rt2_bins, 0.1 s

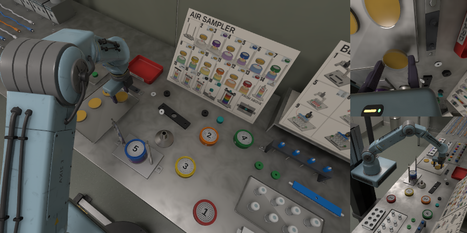R 593 295 54, 0 0 -100, 100 1 0, 54. Base. Camera 285 -125 664, 45 26 -86, 55 -83 4

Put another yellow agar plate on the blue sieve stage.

0 124 122 145 128 128 128 76 128 128 128
